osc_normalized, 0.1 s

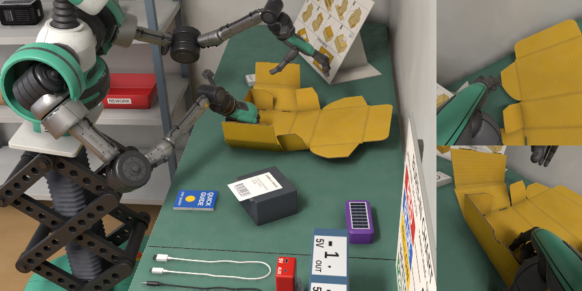R 494 126 17, -13 32 -94, 92 39 1, 50, tips 16 1 125, 16 88 126, 6 44 73, -10 41 65, -21 39 59. L 662 214 141, -16 -5 -99, -95 -25 16, 96, tips 14 36 106, 21 -130 107, 4 -130 108, -13 -131 104, -31 -124 85. Base. Camera 708 -1508 982, -15 84 -53, 99 13 -8

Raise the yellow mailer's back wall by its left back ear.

[0.000, 0.000, 0.000, 0.000, 0.000, 0.000, -0.06, 0.000, 0.000, 0.000, 0.000, 0.000, 0.000, 0.000, 0.000, 0.000, 0.000, 0.000, 0.000, 0.000, 0.000, 0.000, 0.000, 0.027, -0.071, -0.001, 0.019, -0.020, -1.00, 0.000, 0.000, 0.000, 0.000, 0.000, 0.000, 0.000, 0.000, 0.000, 0.000, 0.000, 0.000, 0.000, 0.000, 0.000, 0.000, 0.000, 0.000]
